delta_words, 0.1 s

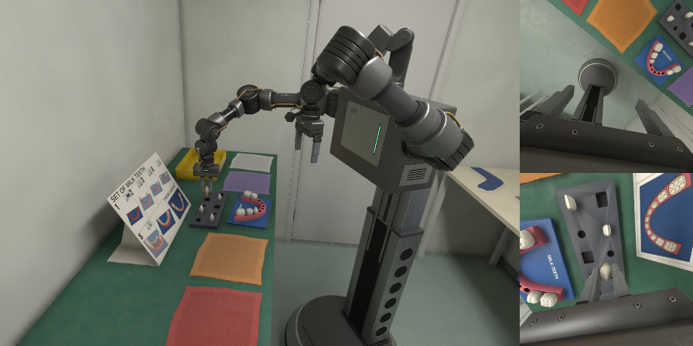R -205 677 1237, 0 100 0, -100 0 1, 20. L 177 375 978, 0 100 0, -33 0 94, 110. Base. Camera 1588, 2 43 90, 100 -6 0

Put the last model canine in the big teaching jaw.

R right 27 up 5 away 5 ccw 5 close 20 L right 0
